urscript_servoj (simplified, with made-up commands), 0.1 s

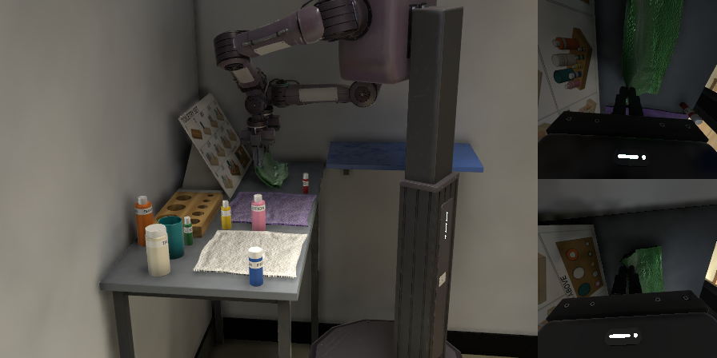R joints 24 -6 -20 66 14 -90 67, 557 -92 77, 2 -5 -100, -87 -49 1, 4. L joints 74 19 -108 80 -64 -11 90, 460 71 76, 0 -1 -100, -87 -49 1, 5. Torso joints 870. Base. Camera -766 1599 688, 58 -75 -32, -80 -61 -2
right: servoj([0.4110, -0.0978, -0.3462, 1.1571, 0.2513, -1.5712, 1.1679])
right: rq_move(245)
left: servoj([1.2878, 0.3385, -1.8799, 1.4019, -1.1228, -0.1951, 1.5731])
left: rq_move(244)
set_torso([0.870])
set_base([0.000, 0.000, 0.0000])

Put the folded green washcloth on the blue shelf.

right: servoj([0.3502, -0.0610, -0.3631, 1.3088, 0.2663, -1.6249, 1.1615])
right: rq_move(255)
left: servoj([1.3118, 0.3650, -1.8573, 1.5178, -1.1608, -0.2566, 1.6527])
left: rq_move(255)
set_base([0.000, 0.000, 0.0002])
